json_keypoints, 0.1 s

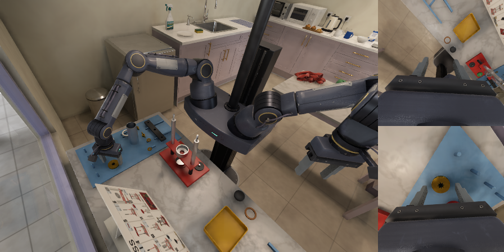R 620 -191 31, 0 0 -100, 65 -76 0, 71. L 253 441 365, 0 0 -100, 65 -76 0, 63. Base. Camera 713 362 762, -53 -48 -70, -73 67 9
{"right": {"points": [619.1, -190.9, 151.1, 590.0, -156.3, 31.0, 649.0, -225.9, 31.3]}, "left": {"points": [253.0, 441.2, 485.2, 279.7, 409.6, 365.1, 225.9, 472.9, 365.2]}, "base": [0.0, 0.0, 0.000]}

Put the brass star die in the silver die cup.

{"right": {"points": [618.9, -191.2, 139.3, 589.8, -156.6, 19.2, 648.8, -226.1, 19.5]}, "left": {"points": [253.2, 441.0, 485.4, 279.9, 409.3, 365.3, 226.1, 472.6, 365.4]}, "base": [0.1, 0.0, 0.000]}
